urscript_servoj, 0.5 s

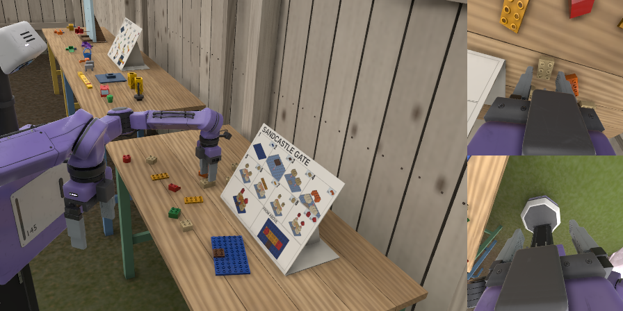R joints 152 40 68 116 -5 -110 103, 341 -109 1011, 0 0 -100, 0 -100 0, 94. L joints 127 106 62 107 -54 -123 -85, 366 545 787, 1 -1 -100, -76 65 -1, 48. Torso joints 574. Base. Camera 779 -699 1551, -22 86 -46, 96 28 6
servoj([2.6445, 0.6955, 1.1857, 2.0333, -0.0935, -1.9180, 1.7934]) # right
rq_move(0) # right
servoj([2.2105, 1.8557, 1.0750, 1.8681, -0.9449, -2.1501, -1.4879]) # left
rq_move(124) # left
set_torso([0.574])
set_base([0.000, 0.000, 0.0000])

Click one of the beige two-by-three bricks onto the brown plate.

servoj([2.2082, 1.8683, 1.0257, 1.8723, -1.0107, -2.0779, -1.5298]) # left
set_base([0.000, 0.000, 0.0001])
